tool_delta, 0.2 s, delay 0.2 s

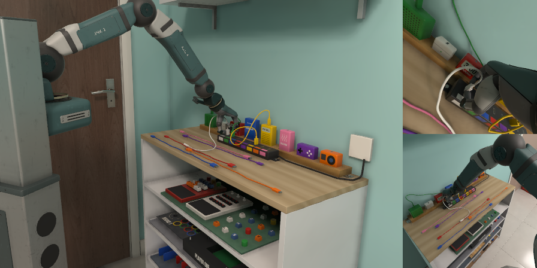R 111 341 1383, 4 100 6, 86 -7 51, 10, tips 18 30 107, 18 65 108, 6 44 76. Base. Camera 376, 0 24 97, 100 -1 0

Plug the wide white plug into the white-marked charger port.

R501500498500500500499t500501500i499500500m500500501 B500500500
